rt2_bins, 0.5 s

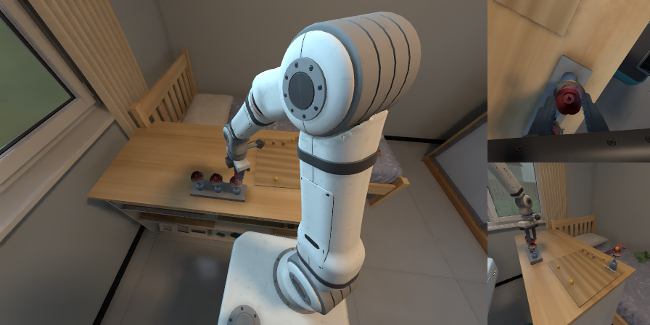R 380 252 174, 0 0 -100, -81 -59 0, 35. Base. Camera -3 163 757, 60 11 -79, 17 -98 0

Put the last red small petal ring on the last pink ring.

0 123 136 117 128 128 128 255 128 128 128
